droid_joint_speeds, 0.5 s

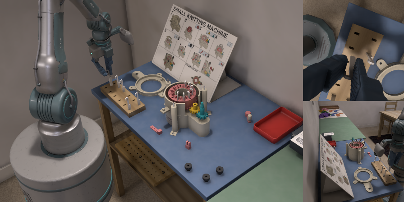R joints -34 17 127 0 34 123, 373 232 134, 2 1 -100, 100 3 2, 12. Torso joints 145. Base. Camera -309 -1098 1160, 43 64 -63, 79 -61 -8

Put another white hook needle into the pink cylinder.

[0.53, -0.19, -0.17, 0.01, 0.36, -1.22, 1.00, 0.000, 0.000, 0.000, 0.000]
